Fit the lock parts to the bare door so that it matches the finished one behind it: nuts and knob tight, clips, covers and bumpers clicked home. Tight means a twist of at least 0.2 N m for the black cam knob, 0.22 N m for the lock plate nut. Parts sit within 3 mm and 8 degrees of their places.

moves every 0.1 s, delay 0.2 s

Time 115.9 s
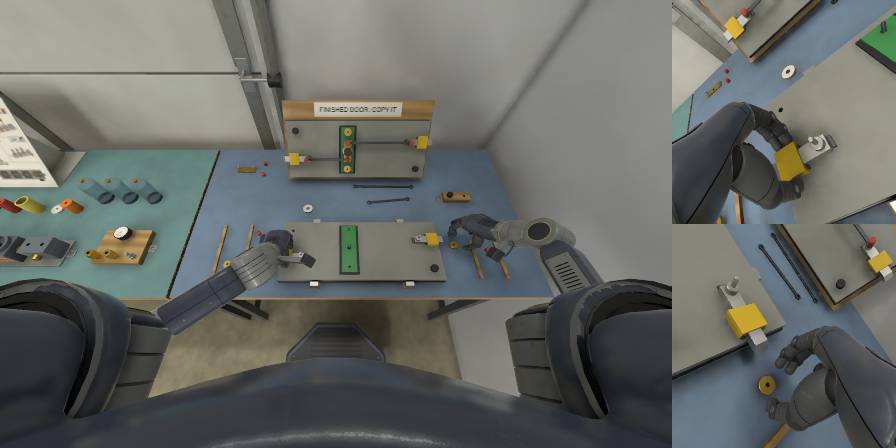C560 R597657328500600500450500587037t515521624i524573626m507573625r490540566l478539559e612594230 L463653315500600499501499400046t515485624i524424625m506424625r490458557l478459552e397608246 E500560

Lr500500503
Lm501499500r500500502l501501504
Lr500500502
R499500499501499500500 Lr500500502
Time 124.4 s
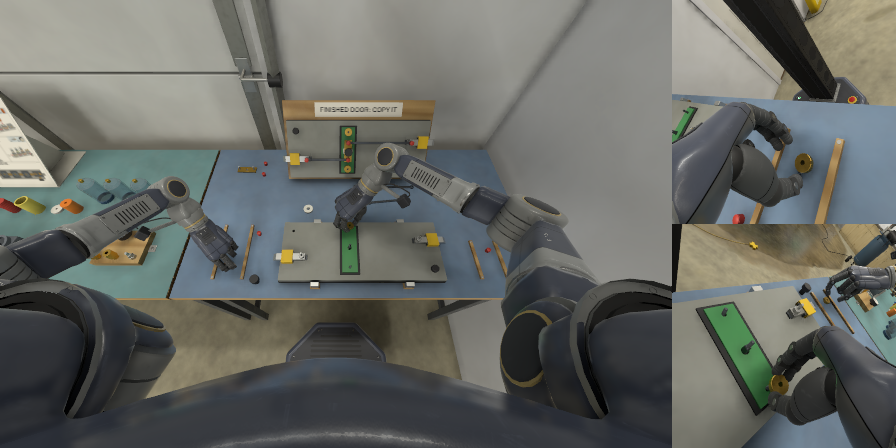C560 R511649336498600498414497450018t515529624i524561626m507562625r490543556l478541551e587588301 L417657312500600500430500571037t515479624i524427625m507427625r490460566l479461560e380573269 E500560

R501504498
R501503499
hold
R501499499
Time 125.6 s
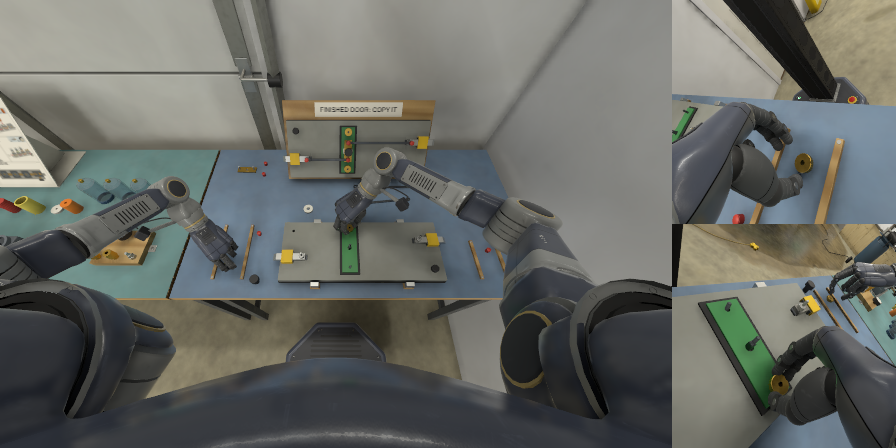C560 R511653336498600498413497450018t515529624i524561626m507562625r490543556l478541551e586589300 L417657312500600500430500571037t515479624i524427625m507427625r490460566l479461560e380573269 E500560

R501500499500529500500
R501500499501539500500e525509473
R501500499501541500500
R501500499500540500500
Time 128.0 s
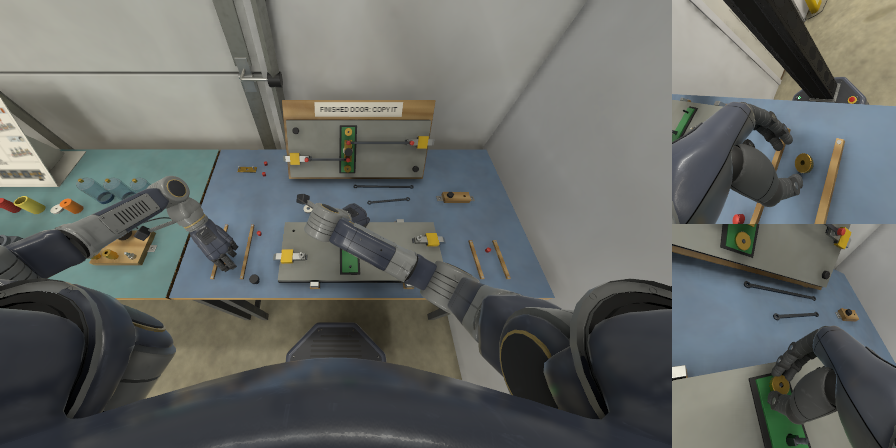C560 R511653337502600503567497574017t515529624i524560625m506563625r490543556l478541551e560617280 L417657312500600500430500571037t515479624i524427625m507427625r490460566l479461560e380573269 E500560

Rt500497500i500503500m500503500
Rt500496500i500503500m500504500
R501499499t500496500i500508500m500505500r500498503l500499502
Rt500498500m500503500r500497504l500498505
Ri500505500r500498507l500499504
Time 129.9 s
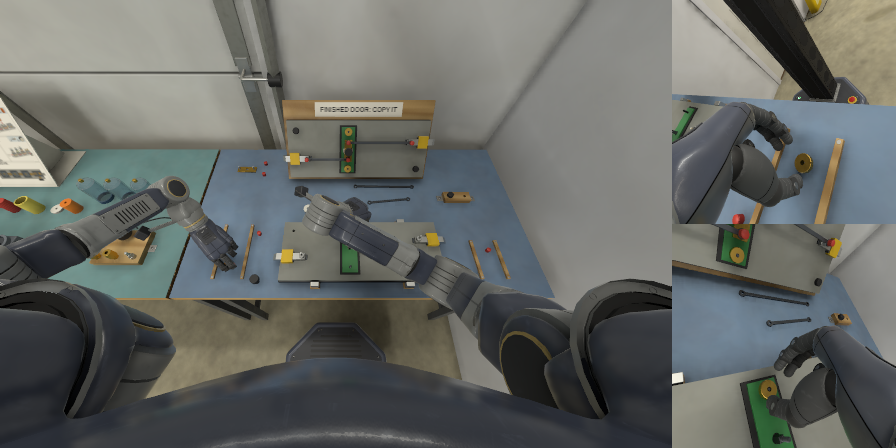C560 R511645337502600502567497574031t515524625i524570626m507569625r490540566l479539560e560616283 L417657312500600500430500571037t515479624i524427625m507427625r490460566l479461560e380573269 E500560

Rt500469498i494529498m500478459
Rt500474497i494522496m501488462
Ri496511497m501500479
Rm500500491
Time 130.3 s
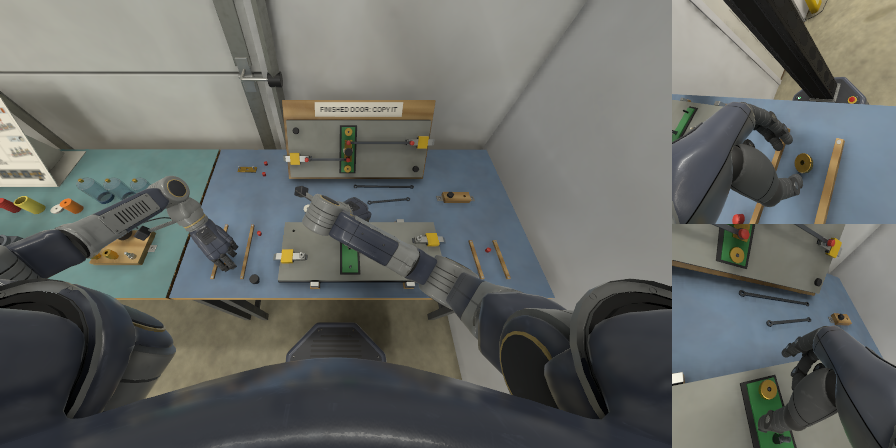C560 R511645337502600502567497574064t515493625i518601625m506543584r490540566l479539560e560616283 L417657312500600500430500571037t515479624i524427625m507427625r490460566l479461560e380573269 E500560

Rm500500497
Rm500499498
hold
Rt500510502i499489502
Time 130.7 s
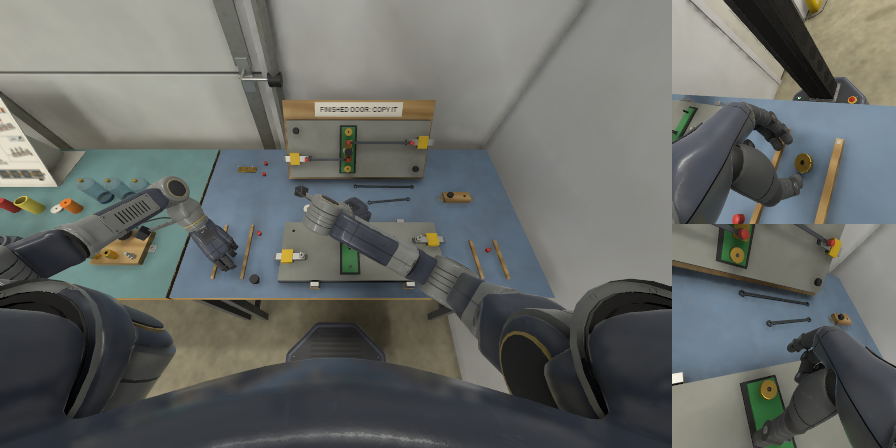C560 R511645337502600502567497574072t515488623i516606624m506544575r490540566l479539560e560616283 L417657312500600500430500571037t515479624i524427625m507427625r490460566l479461560e380573269 E500560

R502500498499500501500t500516501i499482498
R503500497498498502500t500517498i499483497
R503499498498493501500t500512494i500487489
R502499499499486500500t501511487i501488485
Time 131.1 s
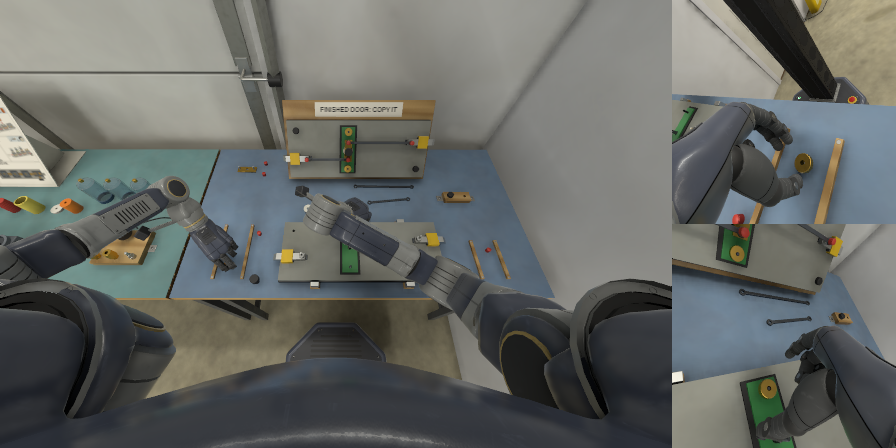C560 R511645336500600501566499575049t515502624i515588623m506544575r490540566l479539560e561616282 L417657312500600500430500571037t515479624i524427625m507427625r490460566l479461560e380573269 E500560

R502500499500475500500t501510485i501490487e521503488
R502500499500465501500t502511488i502491493
R502500499500456501500t500508495i500499500e533503475
R501499500500450500500t500508497i501495498m500500498r500500499l500500499
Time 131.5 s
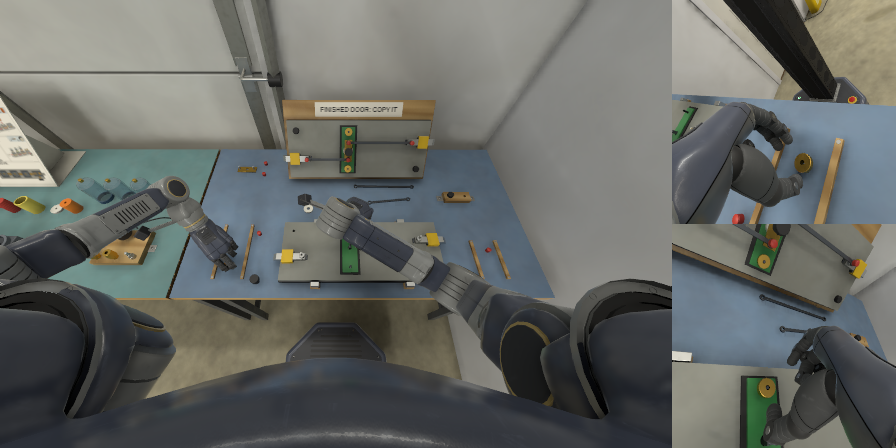C560 R511645336500600500535500594029t516516609i516575608m506544575r490540566l479539560e569618276 L417657312500600500430500571037t515479624i524427625m507427625r490460566l479461560e380573269 E500560

R501499500500448500500t500503499i500496499m500500499r499500500e539490487
R501500501500448501500t501502499r499500500
R501500501500450501500t501501500i500499501m500500501r500500501
R501499500500453501500
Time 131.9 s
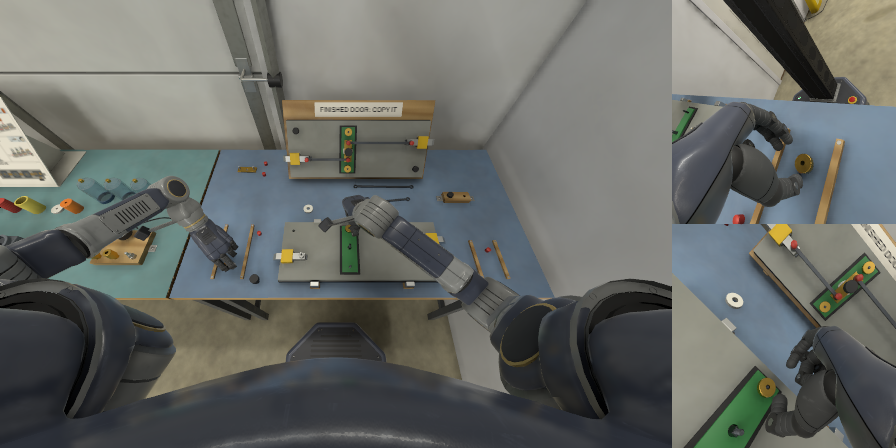C560 R511645337500600500459501591020t517522606i517570607m506544573r489540566l479539559e585614271 L417657313500600500430500571037t515479624i524427625m507427625r490460566l479461560e380573270 E500560

R501499500500457501500t500507498i501491497m500500499r501500499l500500499
R501499500500460501500t499500500i500499500m500500501r500500499l500500501
R500499500500461501500t500499500i500501500r500501500l500500501
R499499501500460500500t500497501m500500501r500500501
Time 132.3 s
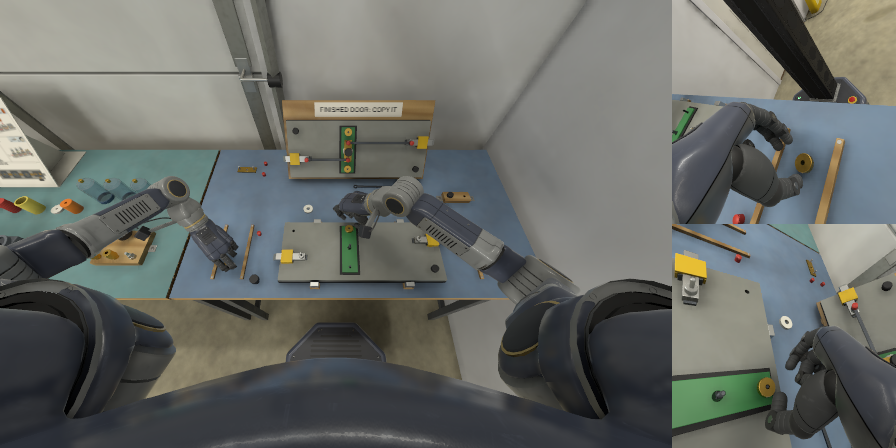C560 R511646337500600500411500546013t517526605i518565606m506544573r490540566l478539559e597601280 L417657312500600500430500571037t515479624i524427625m507427625r490460566l479461560e380573269 E500560

R499502500499457500500
R499503499499455500500
R499504499500452501500
R499504499500449501500e465482537
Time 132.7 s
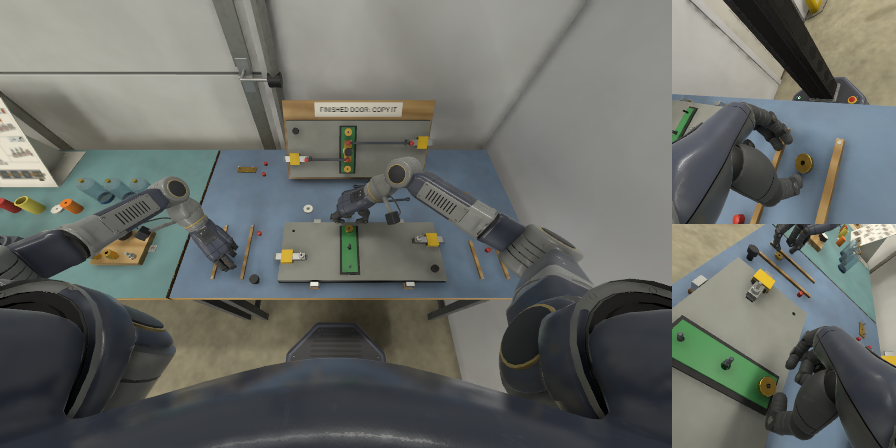C560 R511647337501600499401501484018t517524606i517570607m506544575r490540566l478539560e592594293 L417657312500600500430500571037t515479624i524427625m507427625r490460566l479461560e380573269 E500560

R499504499500448500500e459479537
R499504499501448500500e454480532
R500504498500448500500e451482526
R501505497500448500500e451483520
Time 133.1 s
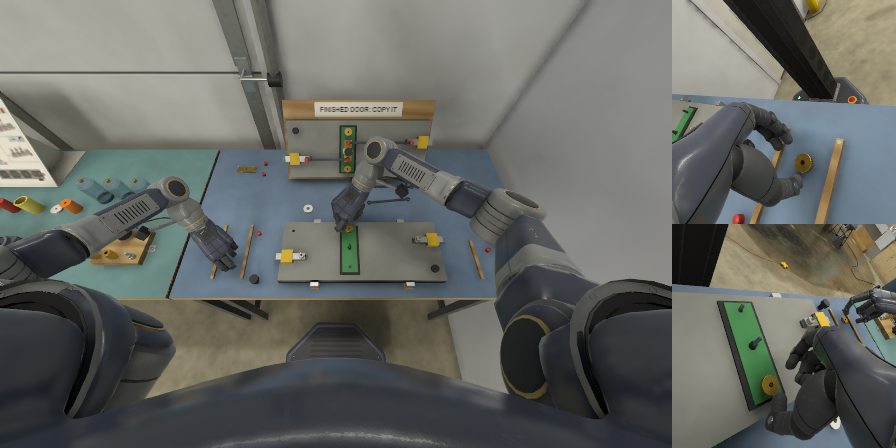C560 R510648337500600500442500419018t517524606i517570607m506544575r490540567l478539560e575585308 L417656312500600500430500571037t515479624i524427625m507427625r490460566l479461560e380573269 E500560

R500505498500448500500e451485514
R501505498500453500500e459488509
R501507498501472500500
R502509499501491500500
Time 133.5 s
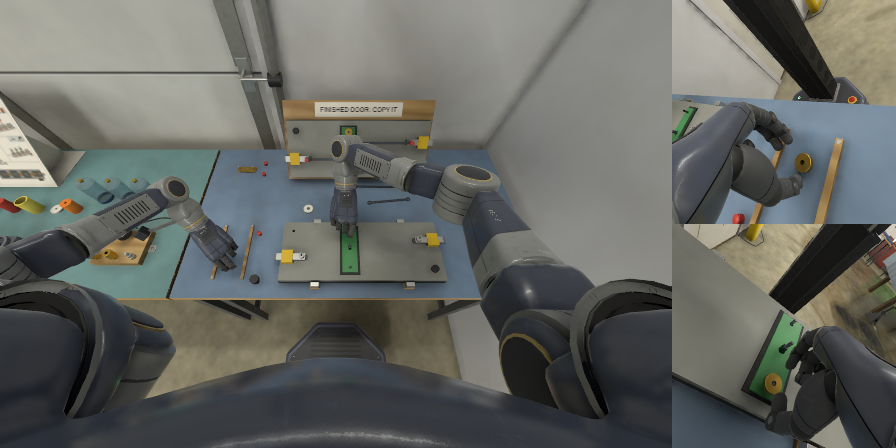C560 R510651336500600499514499401018t517524606i517570607m506544575r490540567l478539560e556579314 L417657312500600500430500571037t515479624i524427625m507427625r490460566l479461560e380573269 E500560

R502511499
R501510499
R501508499
R501507499
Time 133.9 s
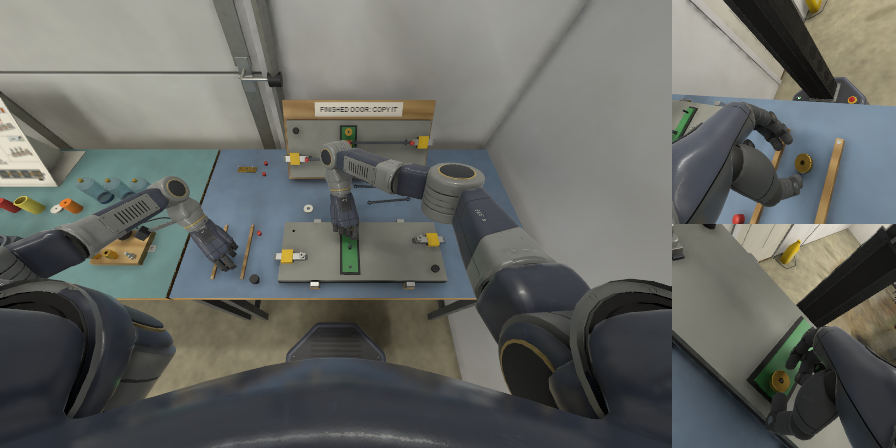C560 R510655336500600500522500403018t517524606i517570607m506544575r490540567l478539560e553580314 L417656312500600500430500571037t515479624i524427625m507427625r490460566l479461560e380573269 E500560

R501507498
R501506499
R501503499
hold
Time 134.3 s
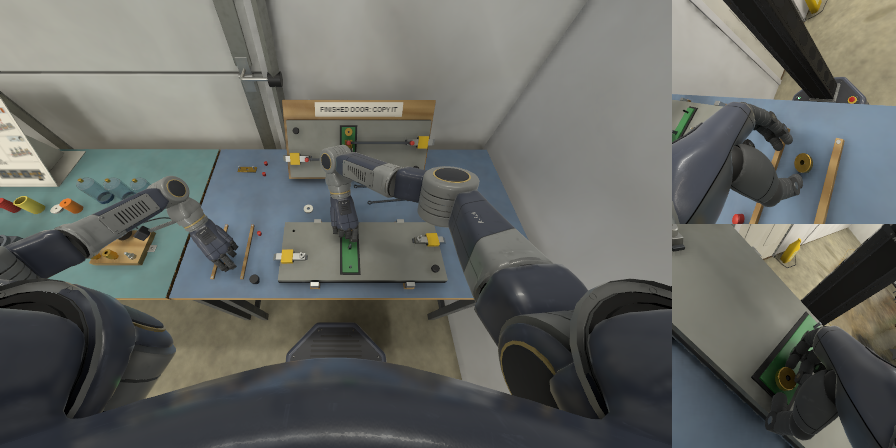C560 R510658336500600500522500402018t517524606i517570607m506544575r490540567l478539560e552582313 L417656312500600500430500571037t515479624i524427625m507427625r490460566l479461560e380573269 E500560

Ri500501501
Ri499501502
R501500499t500505500i500496502
R501498499i500496501
R501496500t500503500i500496501
Rt500497500i501495500
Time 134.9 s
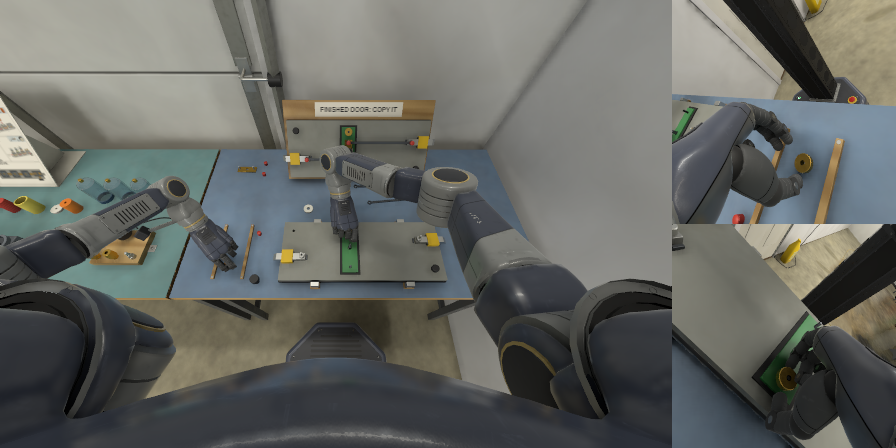C560 R510658336500600500522500402014t517527606i517567608m506544574r490540567l478539560e552582314 L417657312500600500430500571037t515479624i524427625m507427625r490460566l479461560e380573269 E500560

Rt500499500i500498499r500500499
R502499499500501500500t500503498i501494497m500500498r500500497l501501498
R502499499t501509497i502491495m500500497l501500497
Rt501510497i502490495m500500497r500500497l501500497
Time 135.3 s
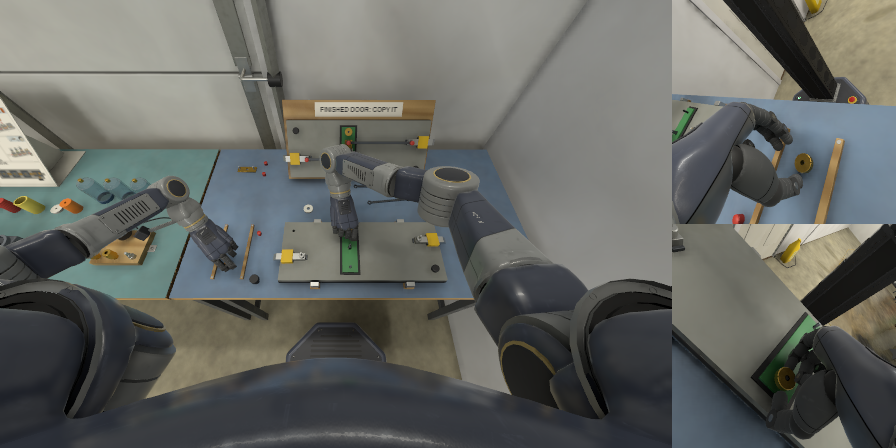C560 R510657337500600500522500402013t517527606i517566608m506544574r490540566l479539560e552581314 L417656312500600500430500571037t515479624i524427625m507427625r490460566l479461560e380573269 E500560

R501499500500502500500t501509497i502489495m500500497r500500497l501500497
R501499500500507500500t501509497m500500497r500500497
R502499500500513500500i502489495m500500497r500500497l500500498
R502499500500524500500m500500497r500500497l500500498
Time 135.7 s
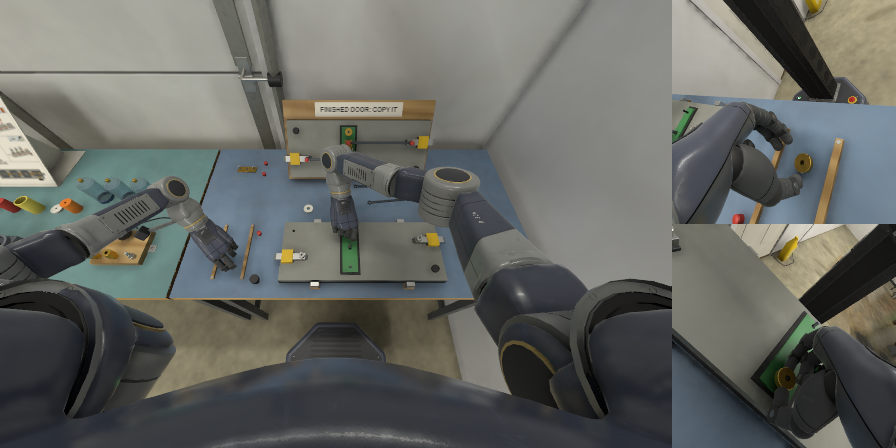C560 R510658337500600500517500401009t517530605i518564607m506544570r490540562l479539556e553582313 L417656312500600500430500571037t515479624i524427625m507427625r490460566l479461560e380573269 E500560

R501499500500534500500m500500497l500500498e525506495
R501499500500545500500m500500497r500501497l500501498
R502499500500552500500
R502499500500554501500m500500497l500501498e551519474
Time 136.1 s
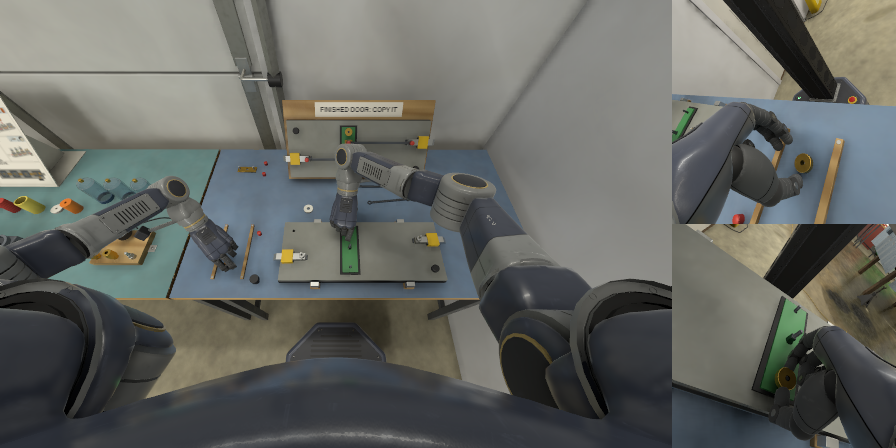C560 R510658337501600500468500405008t516530605i518564607m506544566r491540559l479540553e565586311 L417657312500600500430500571037t515479624i524427625m507427625r490460566l479461560e380573269 E500560

R502499499501553501500
R502499499500551501500m500501498r499501499l500501499
R502499499500548501500e534517465
R502499499500545500500
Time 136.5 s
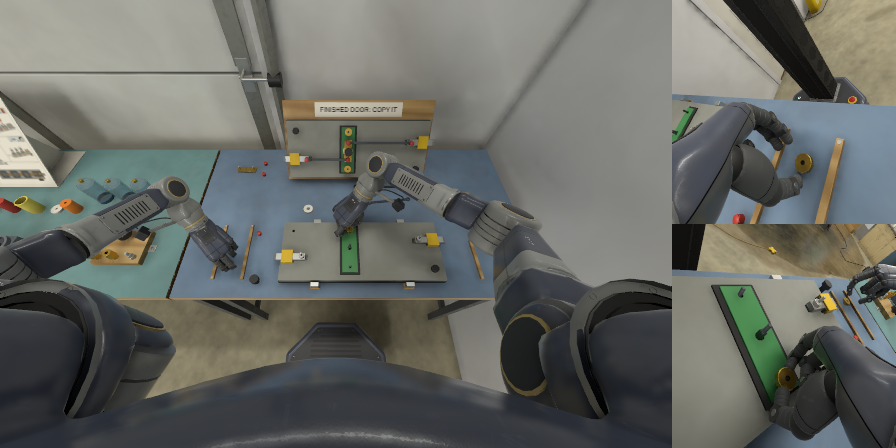C560 R510658337500600500410500457008t516531606i518564607m506544563r490541557l478541552e585595297 L417657312500600500430500571037t515479624i524427625m507427625r490460566l479461560e380573269 E500560

R502499499500543500500r500502499l500501499
R502499498501541501500
R501499498501539501500
R501500498500538500500
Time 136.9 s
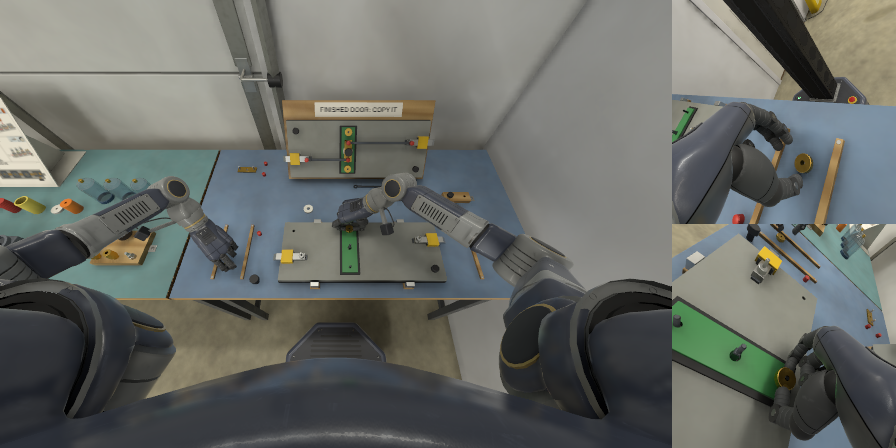C560 R511658337500600500402500522009t517531606i518564607m506545563r490543556l478542551e594601283 L417657312500600500430500571037t515479624i524427625m507427625r490460566l479461560e380573269 E500560

R501500498500538500500
R500499498500540500500
R500499498500543500500
R500499498500548500500e456533469
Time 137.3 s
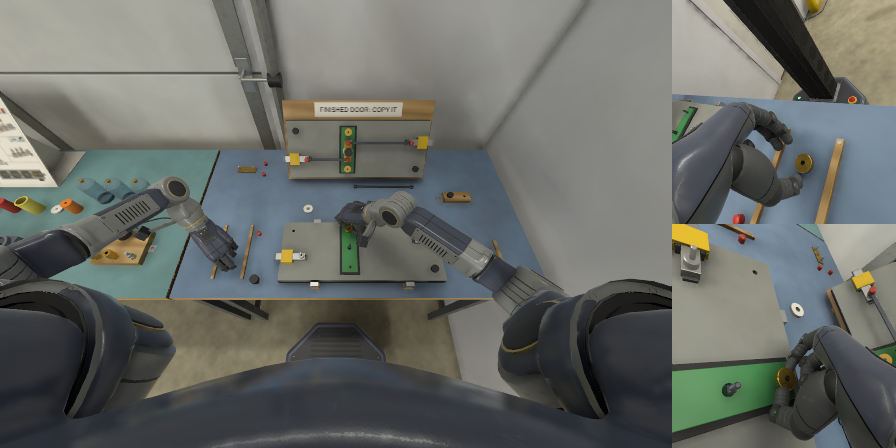C560 R511658337500600500431500572009t517531606i518564607m506545563r490543556l478542551e590611270 L417657312500600500430500571037t515479624i524427625m507427625r490460566l479461560e380573269 E500560

R500499498500552499500
R500499498500551499500e458515497
R500500498500548499500
R500500498500548499500t503509495i501491496e476495535
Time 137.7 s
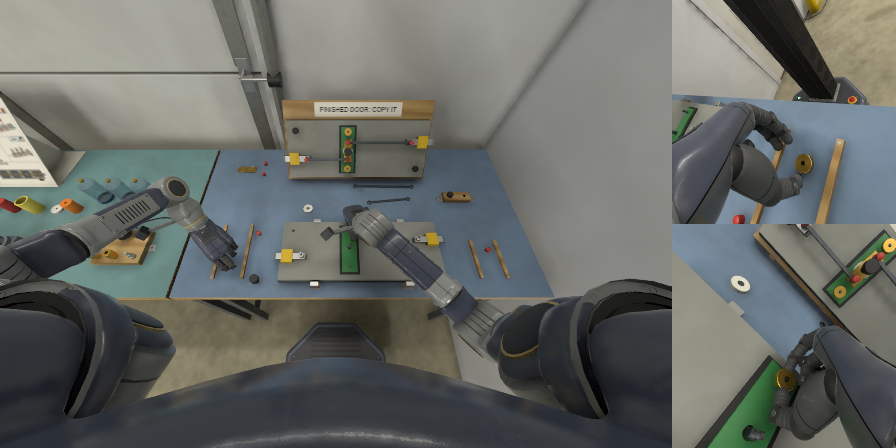C560 R511657337499600500499500600009t516530606i518563607m506545563r490543556l478542551e572622261 L417656313500600500430500571037t515479624i524427625m507427625r490460566l479461560e380573270 E500560

R500499498500548499500
R499498499500533499500
R499498499500513499500
hold
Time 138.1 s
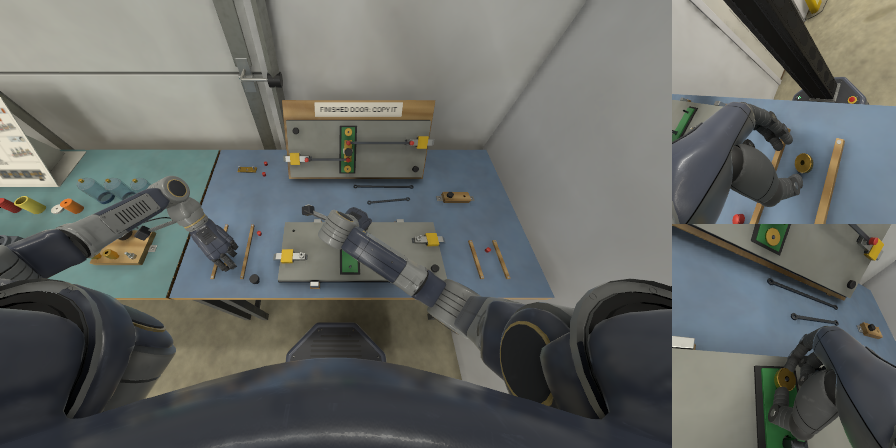C560 R511658336499600500558500581009t517530606i518563608m506545563r490543556l478542551e562620273 L417657313500600500430500571037t515479624i524427625m507427625r490460566l479461560e380573270 E500560

R501499499
Rt501507497i501491496
Rt500503499i500496499
R500499499500499500500t500499500i500501500
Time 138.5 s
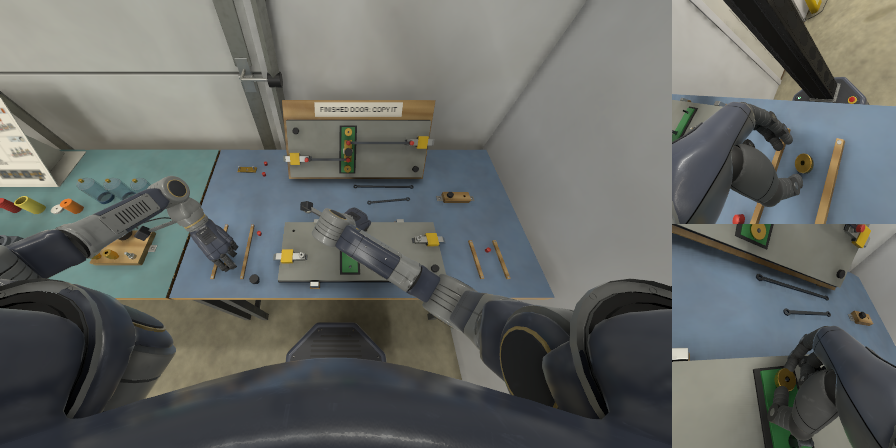C560 R511658336500600500560500580009t518530606i518564608m506545563r490543556l478542551e561620274 L417657312500600500430500571037t515479624i524427625m507427625r490460566l479461560e380573269 E500560

R501499499500495500500t500498500i500502500
R501499499499489500500t500497499i500503499
R501499500499478500500t500496501i500503499
R502499499500467500500t499495500i499504500m500499504r500498504l500498503e518506475
R502500499500459500500m500499507r500499503
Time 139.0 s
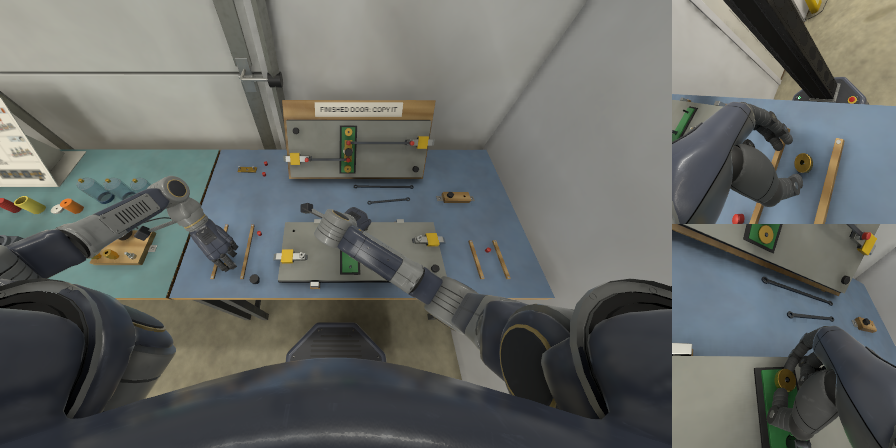C560 R511657337500600500549500587013t517528606i517567608m506545563r490543556l478542551e564621270 L417657312500600500430500571037t515479624i524427625m507427625r490460566l479461560e380573269 E500560

R501500499500454500500t500498500m500498507r500498507l501498506e521502472
R500499500500451500500m500500506e529494488
R501500500500450501500m500500505r500500504e541484509
R501501500500450501500r500500502l500500502
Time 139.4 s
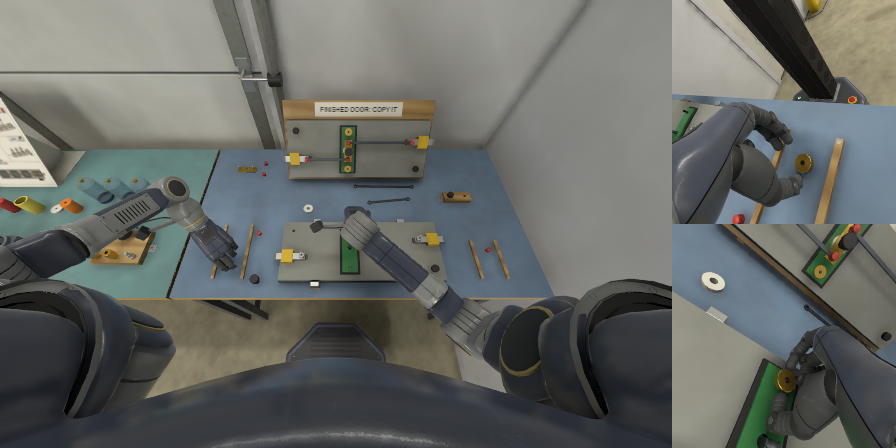C560 R511657337500600500487500599018t517523606i517570608m506543570r490541561l478540555e574622260 L417656313500600500430500571037t515479624i524427625m507427625r490460566l479461560e380573270 E500560

R502501500500452500500r500500502l500500502
R501500499499453500500
R500499499499455501500r500500502
R500498500499456501500r500499501l500500501
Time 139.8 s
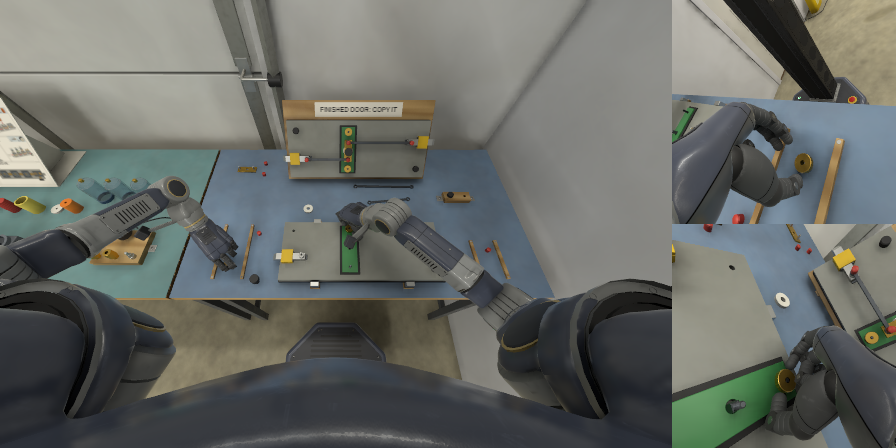C560 R511658337501600500423501564018t517523607i517570608m506543574r490541564l478540558e593608274 L417657312500600500430500571037t515479624i524427625m507427625r490460566l479461560e380573269 E500560

R499498501499455501500
R498498500499453501500
R498498499500451501500
R499499499500449501500
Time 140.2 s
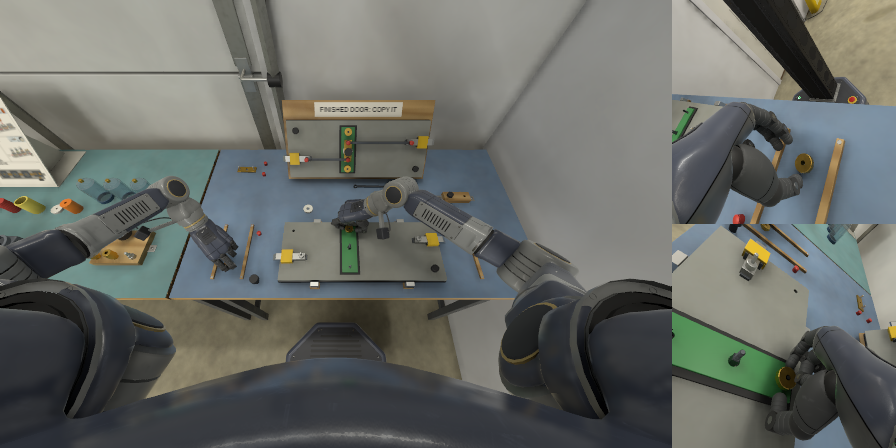C560 R511657337501600500400501501018t517523607i517570608m506543574r490540566l478540559e591597290 L417656312500600500430500571037t515479624i524427625m507427625r490460566l479461560e380573269 E500560

R499499499500446500500
R499499499500445500500e451476538
R499499498500445500500
R500499498500444500500
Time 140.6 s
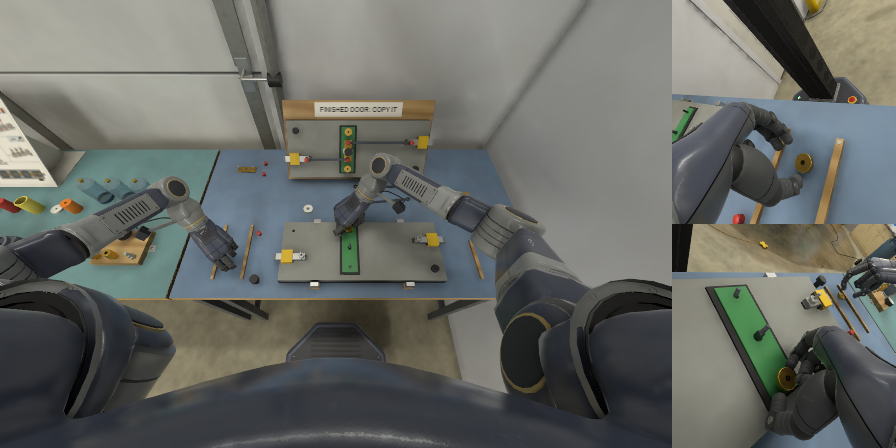C560 R510657337500600500429500429018t517523607i517570608m506543574r490540566l478540559e574589306 L417657312500600500430500571037t515479624i524427625m507427625r490460566l479461560e380573269 E500560

R500500497500444500500e448482516
R501500498500453500500
R501499499500475500500
hold
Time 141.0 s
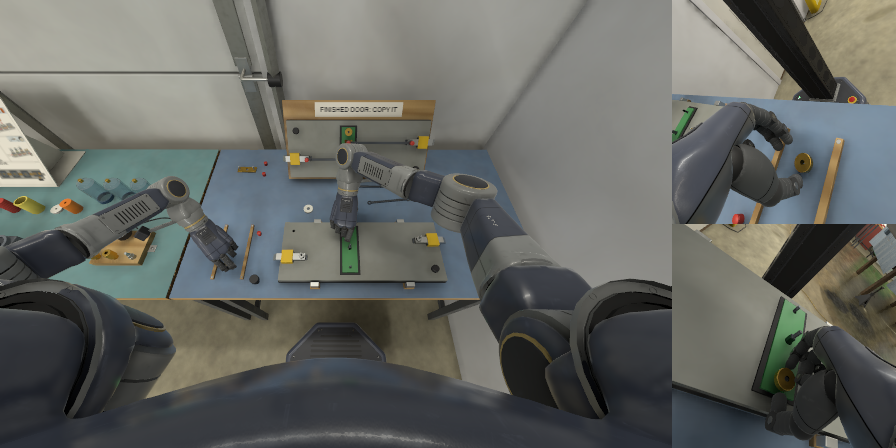C560 R510657336499600499504499400018t517523607i517570608m506543574r490540566l478540559e554582313 L417657312500600500430500571037t515479624i524427625m507427625r490460566l479461560e380573269 E500560

hold
hold
hold
Rt500503500i500497500
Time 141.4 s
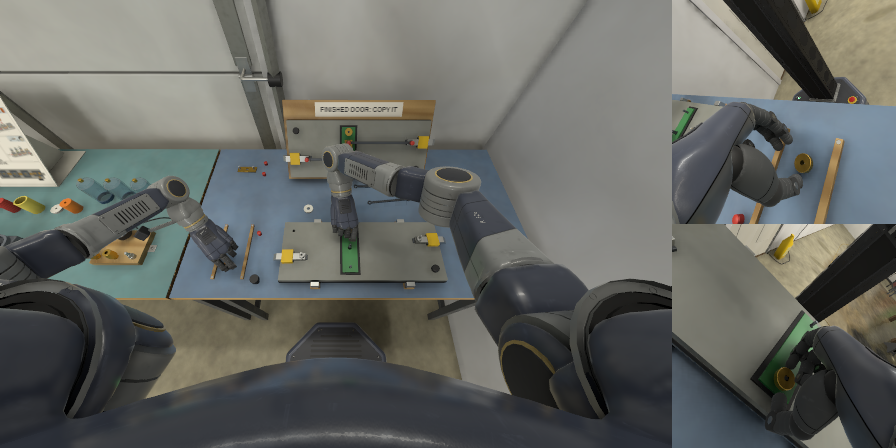C560 R510657337500600499518499402018t517523607i517570608m506543574r490540566l478540559e553582314 L417656312500600500430500571037t515479624i524427625m507427625r490460566l479461560e380573269 E500560

Rt501505500i501495500
Ri501495500
R502500499501501500500t500503500i501494500
Rt500502500i500499500
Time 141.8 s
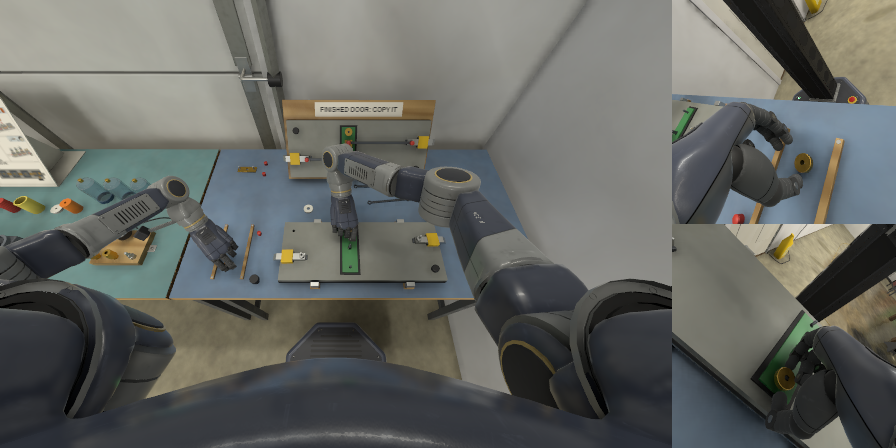C560 R510657337500600499517499402013t517526607i517567608m506543574r490540566l478540559e553582313 L417656312500600500430500571037t515479624i524427625m507427625r490460566l479461560e380573269 E500560

Ri500500499
Rt500500499i500498499
R501500499500501500500t500503498i501492497m500500499r500500499l501500499
R501499499500506500500t500509495i502487494m500500497r500500497l501500497
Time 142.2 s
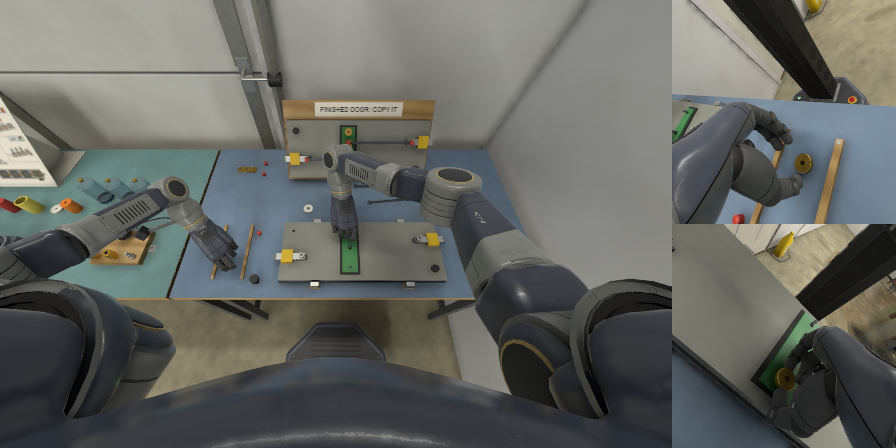C560 R510657337500600500516500401011t518529607i518566608m506543574r490540566l478540559e553582314 L417656312500600500430500571037t515479624i524427625m507427625r490460566l479461560e380573269 E500560

R501499499500513500500t501513494i503484492
R501499500500523500500m500500497r500500497
R501499500500533501500t502514495i503485493m500500497r500500497l500500498e526507495
R501499500500544501500m500500497l500500498
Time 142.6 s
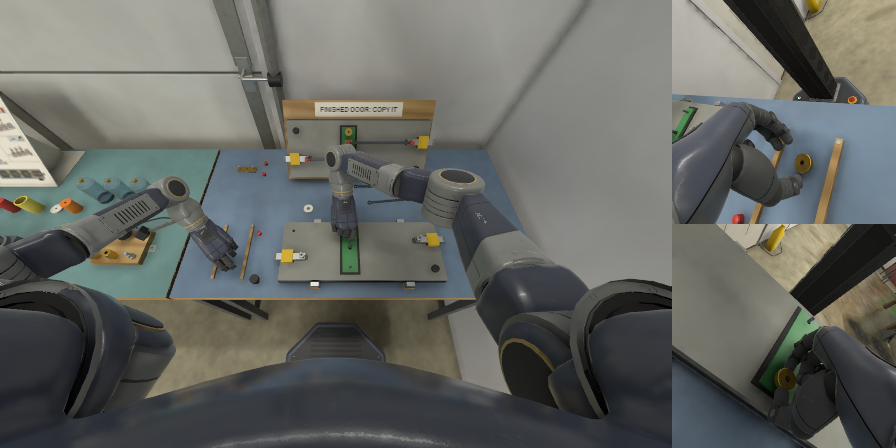C560 R510658337500600500502500400008t517530605i518563607m506543571r490540563l479540557e557584313 L417656312500600500430500571037t515479624i524427625m507427625r490460566l479461560e380573269 E500560

R502499500500552500500m500500497r500500497l501501498
R502499500500554500500m500500497r500500497l501501498e549519474
R502500500500553501500
R502500500500550501500t503513493m500500497r500501498l500500498e540518466
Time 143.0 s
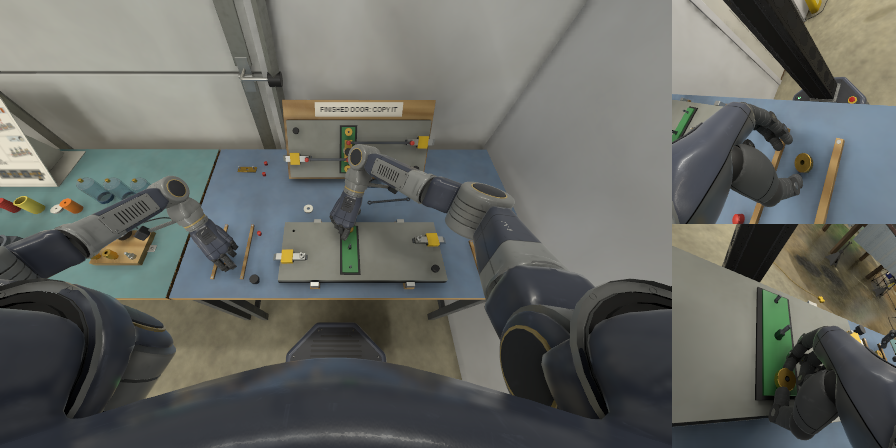C560 R510657337500600500438500421007t516531606i519563608m506543568r490540560l479540554e576590305 L417656312500600500430500571037t515479624i524427625m507427625r490460566l479461560e380573269 E500560

R502499499500547500500
R502500499500545500500
R502500499501543501500t503513494i502484492m500501498r499501499l500501499
R502499498501540501500e515512471
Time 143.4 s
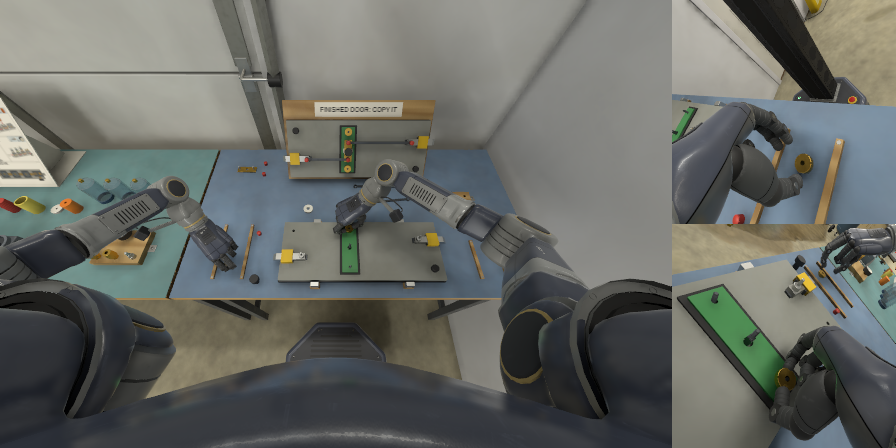C560 R511658337501600499401500484007t517531606i519563608m506543564r491541558l479540552e591598290 L417656312500600500430500571037t515479624i524427625m507427625r490460566l479461560e380573269 E500560

R501500498500538500500
R501500497500538500500m500501500r500501499l500501499
R501500497500538500500
R500500497500540500500
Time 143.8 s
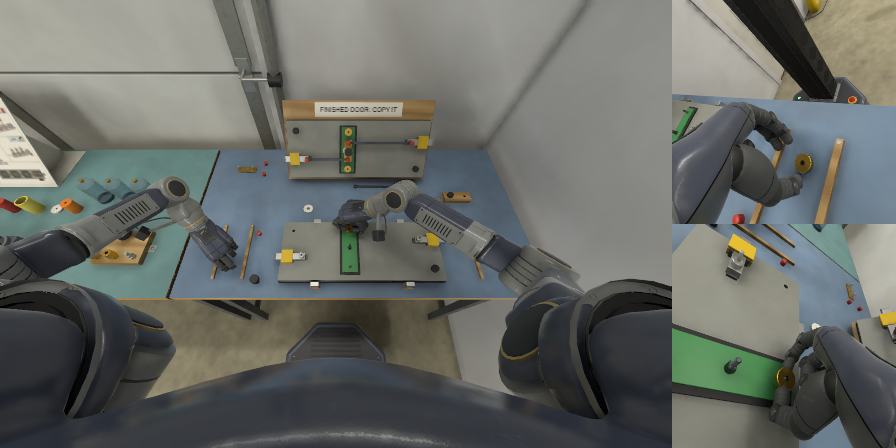C560 R511658337500600500410500543008t517531606i520563608m506544563r490541557l478541552e595604277 L417657312500600500430500571037t515479624i524427625m507427625r490460566l479461560e380573269 E500560

R500499497500543500500t504513494r500501499
R500499498500548499500
R499499498500551499500
R499499497500551499500e457515496
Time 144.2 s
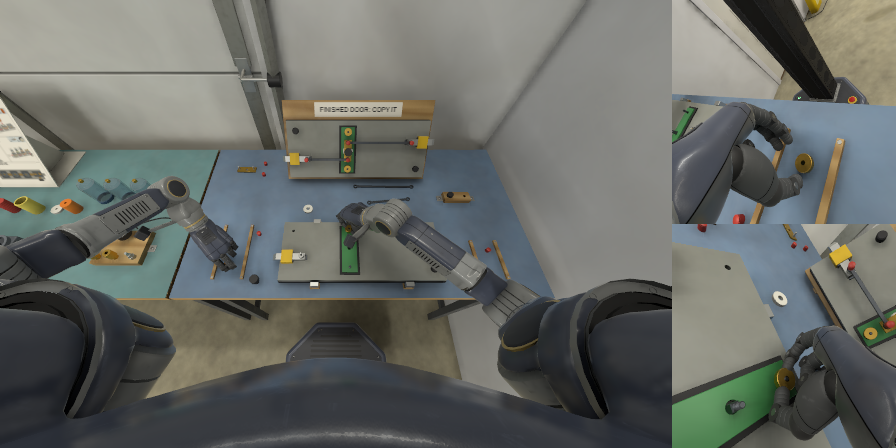C560 R511658337499600500453500588008t517531606i520563608m506545563r490542556l478542551e581619263 L417657312500600500430500571037t515479624i524427625m507427625r490460566l479461560e379573269 E500560

R499500497500550499500
R499500498500549499500e475496536
R499499498500547499500
R499499498500532499500
